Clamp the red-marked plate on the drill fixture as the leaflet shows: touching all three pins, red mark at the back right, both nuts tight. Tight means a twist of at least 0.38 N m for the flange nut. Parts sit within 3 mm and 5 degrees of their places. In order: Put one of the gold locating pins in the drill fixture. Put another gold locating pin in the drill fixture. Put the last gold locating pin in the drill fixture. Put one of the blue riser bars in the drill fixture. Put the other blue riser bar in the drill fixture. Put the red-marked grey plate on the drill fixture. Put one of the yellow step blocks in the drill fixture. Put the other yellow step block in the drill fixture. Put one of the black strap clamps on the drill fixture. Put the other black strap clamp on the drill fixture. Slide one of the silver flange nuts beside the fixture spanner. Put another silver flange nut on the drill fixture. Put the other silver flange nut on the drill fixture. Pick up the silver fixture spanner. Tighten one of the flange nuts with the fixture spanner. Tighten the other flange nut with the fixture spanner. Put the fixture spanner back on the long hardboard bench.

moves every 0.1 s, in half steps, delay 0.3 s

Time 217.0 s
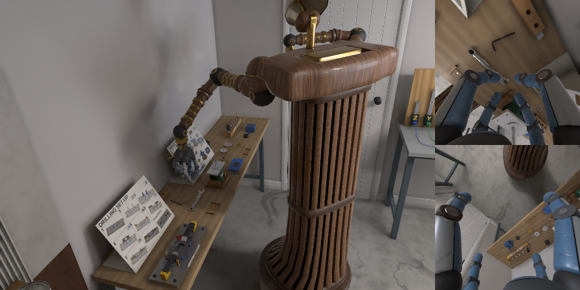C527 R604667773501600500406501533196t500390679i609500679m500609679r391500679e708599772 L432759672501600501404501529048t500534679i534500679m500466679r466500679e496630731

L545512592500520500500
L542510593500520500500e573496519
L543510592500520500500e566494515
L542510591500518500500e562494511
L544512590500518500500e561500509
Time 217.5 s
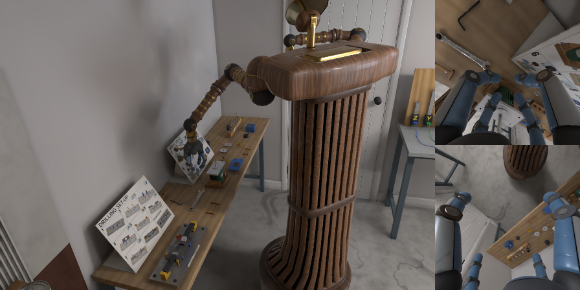C527 R604667773501600500406501533196t500390679i609500679m500609679r391500679e708599772 L444762699500600500411500546048t500534679i534500679m500466679r466500679e518628738

L542512591501520502500e572520508
L542512591503520501500e581542505
L541520584500518500500e566540502
L529536561500514500500
L515550533
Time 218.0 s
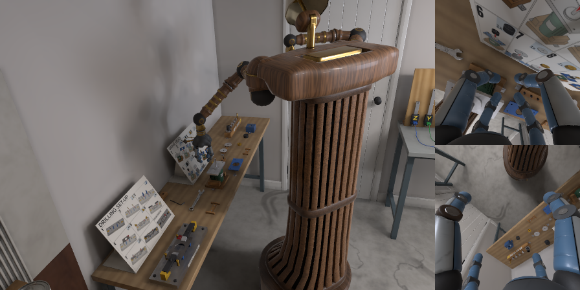C527 R604667774500600500406500533196t500390679i609500679m500609679r391500679e708599772 L456765725500600500422500562048t500534679i534500679m500466679r466500679e538631741

L504534512502502499500
L500512500
L498500496
hold
hold
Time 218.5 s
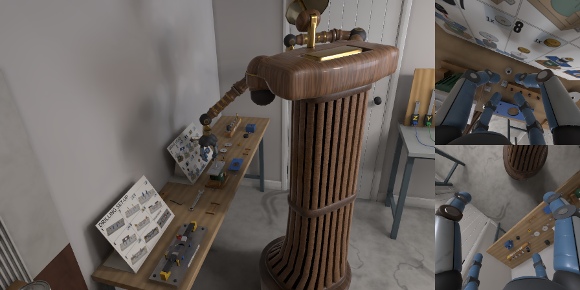C527 R604667774500600500406500533196t500390679i609500679m500609679r391500679e708599773 L461774738500600499427501569048t500534679i534500679m500466679r466500679e543638740

hold
L498500496
L495500496
L495500496
hold
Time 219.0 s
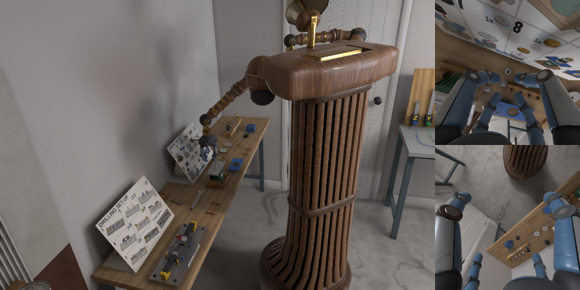C527 R605667774500600500406500533196t500390679i609500679m500609679r391500679e708599772 L461774737500600500427500569048t500534679i534500679m500466679r466500679e542638740

hold
L499504498500522500500t500498500i498500500m500502500r502500500
L499510498500544500500t500495500i495500500m500505500r505500500e499518498
L498514496500558500500e501524497
L498516496502568499500t500495500i495500500m500505500r505500500e503530496
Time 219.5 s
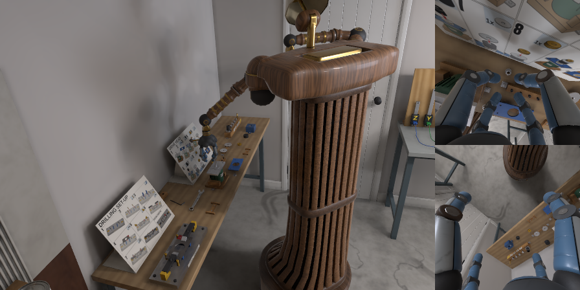C527 R604667774500600500406500533196t500390679i609500679m500609679r391500679e708599772 L461774737500600500427500569048t500534679i534500679m500466679r466500679e542638740

L499518498502572499500t500499500i499500500m500501500r501500500e503530496
L499518498503572501500t500495498i492500497m500508497r508500497e509532495
L499516498501572502500t500498500i498500500m500502500r502500500e511534494
L499516498500572500500t500496498i494500497m500506497r506500497e508534494
L499516498500570500500t500491496i487500494m500513494r513500494e503532494
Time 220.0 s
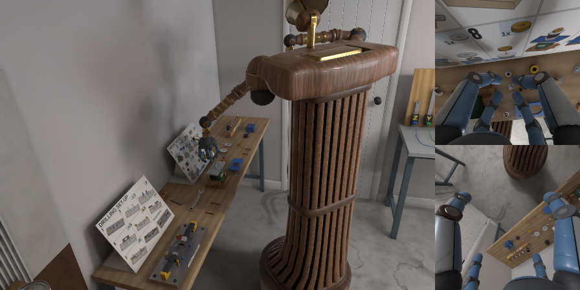C527 R604667774500600500406500533196t500390679i609500679m500609679r391500679e708599772 L461779737500600500483500599037t500528679i529500679m500472679r471500679e544646739

L498520496502570499500t500499500i499500500m500501500r501500500e505532493
L497520499502572499500t500498500i496500499m500504499r504500499e503536492
L499524498500570500500t500506504i508500505m500491505r492500505e506540490
L501534497500554500500t500504502i506500503r494500503e501542488
L500544496502538499500
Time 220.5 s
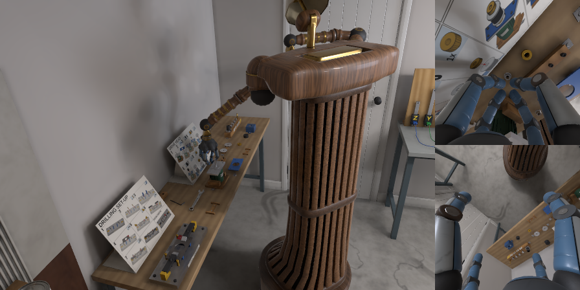C527 R604667774500600500406500533196t500390679i609500679m500609679r391500679e708599772 L460784737500600500551500586021t500521676i520500675m500481675r480500675e546655738

L498540496502520499500
L499532498m500499500
L499522498
L499514498
hold
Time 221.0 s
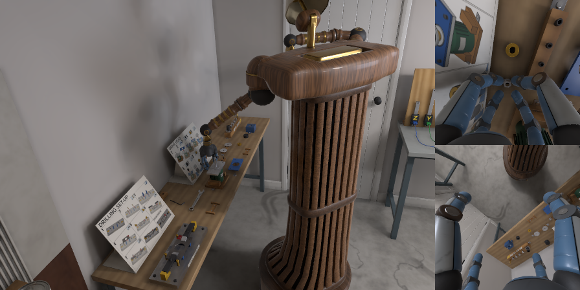C527 R604667774500600500406500533196t500390679i609500679m500609679r391500679e708599772 L461793738500600500579500561032t500526679i526500679m500474679r474500679e546664735

Lt500501501
hold
Lt500502501
L500512496t500499501i499500501m500502501r502500501
Lt500496501i496500501m500504501r504500501
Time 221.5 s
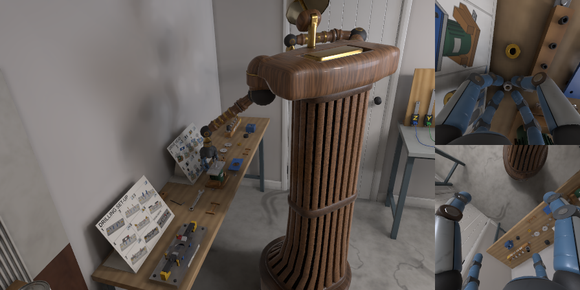C527 R605667773500600500406500533196t500390679i609500679m500609679r391500679e708599773 L460795738500600500579500561031t500525678i526500678m500474678r474500678e545665735

hold
Lt500494500i495500500m500505500r506500500
Lt500494500i494500500m500506500r506500500
L500514496t500494500i494500500m500506500r506500500
Lt500494500i495501500m500505500r506500500
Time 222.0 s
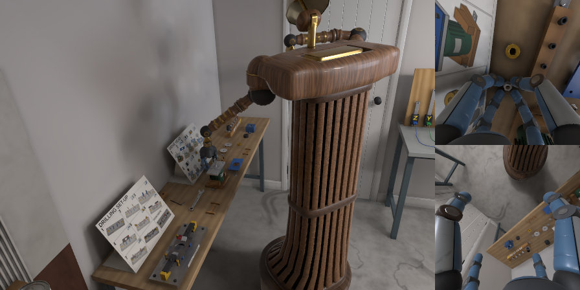C527 R605667773500600500406500533196t500390679i609500679m500609679r391500679e708599773 L460795738500600500579500561025t500522679i523500679m500477679r477500679e545665735

Lt500499500i494501500m501500500r506500500
Lt500500499i494500499m500500499r501500499
Lt500496498i496500498m500505498r504500498
Lt500492496i492500495m500510495r509500495
Lt500491496i491500494m500512495r512500494
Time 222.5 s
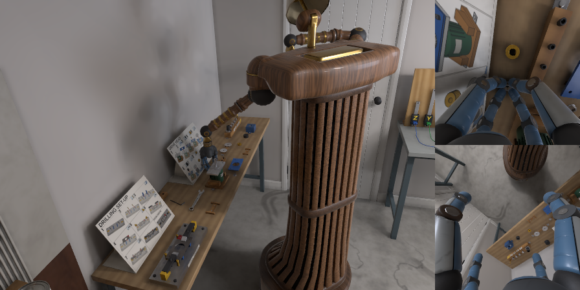C527 R605667773500600500406500533196t500390679i609500679m500609679r391500679e708599773 L460795738500600500579500561017t500518680i515500680m500481679r482500680e545665735

Lm500511495
Li491500495
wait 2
L499506494
L497500490
L489500470501510502500
L480500448501520502500e489512497
L478500435500520500500e482514496
L474500432500514500500t500492496e478518493
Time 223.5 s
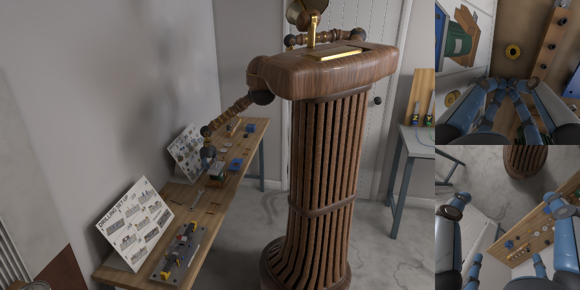C527 R604667774500600500406500533196t500390679i609500679m500609679r391500679e708599773 L460795738501600500579499561014t500516679i515500679m500483679r483500679e545665735

L474500432500510500500e476518492
L475500434500506500500e474516493
L475500434e472516494
L475500434500502500500e471518492
L473500435e470518491
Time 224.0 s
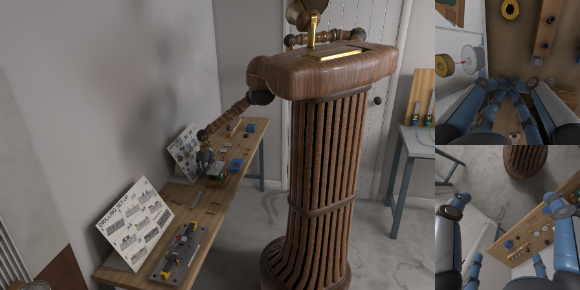C527 R604667773500600500406500533196t500390679i609500679m500609679r391500679e708599772 L454795722500600501588500548014t500516679i515500679m500482679r483499679e541669733

L475500434e468518490
L475500434e468518490
L473500435e465518489
L474500437500498500500e462518488
L473500435500496500500e461518486
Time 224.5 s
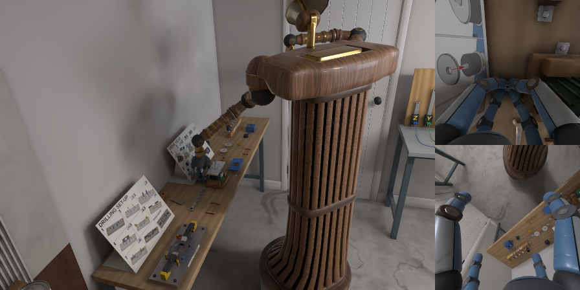C527 R604667774500600500406500533196t500390679i609500679m500609679r391500679e708599772 L448795704500600501589500546014t500516679i515500679m500482679r483499679e534673731

L470500437500496500500e456516485
L469500440500494500500
L464502440500492500500
L462500441500490500500
L463500445500488500500
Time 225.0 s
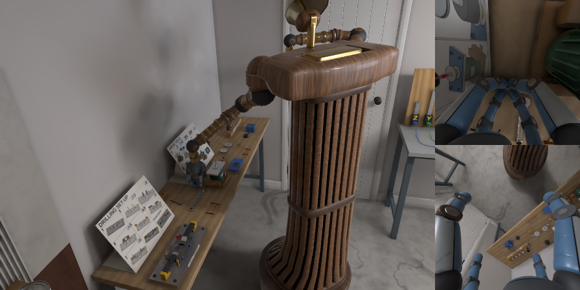C527 R604667774500600500406500533196t500390679i609500679m500609679r391500679e708599772 L440795687500600501588500548014t500516679i515500679m500482679r484499679e523678728

L466502452498490501500i491499495m498511494r510502495
L480500470498494501500
L494500489500498500500
L501500497
hold
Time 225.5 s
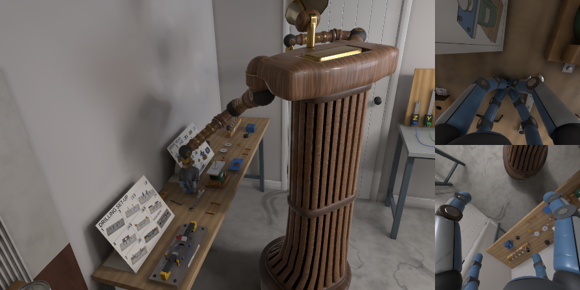C527 R604667773500600500406500533196t500390679i609500679m500609679r391500679e708599772 L430795671500600500583500556014t500516679i515500678m500483679r483500679e509682722

hold
Li492500496m500511495r511500495
hold
L502502499
hold
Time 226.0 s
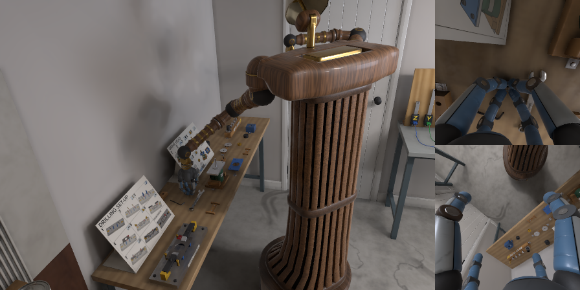C527 R604667774500600500406500533196t500390679i609500679m500609679r391500679e708599772 L430795670500600500582500557014t500516679i514499678m499483679r483500679e509682722

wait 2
Lt500496498i496500498m500506497r506500497
Lt500501500i499500500m500501500r501500500
Li501500500m500499500r499500500
Lt500501500i502500500m500498500r498500500e494494501
Lt500502500i502500500m500498500r498500500
Lt500503500i503500500m500497500r497500500
